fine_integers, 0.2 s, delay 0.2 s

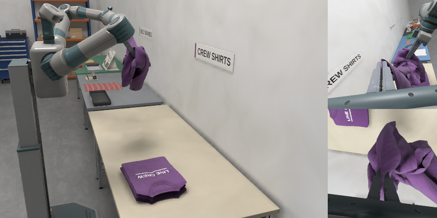R 525 -117 1455, 58 0 -82, 0 100 0, 9. L 554 142 1591, 44 -87 -23, -90 -40 -17, 3. Base. Camera 111 -1885 1750, 30 89 -33, 95 -32 1
52547,-11749,145536,14,25277,16,856,55414,14199,159066,16838,-12594,14911,317,0,0,0

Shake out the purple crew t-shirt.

52535,-11748,145524,16,25305,-10,504,55405,14249,159066,16821,-12589,14934,457,-11,14,4
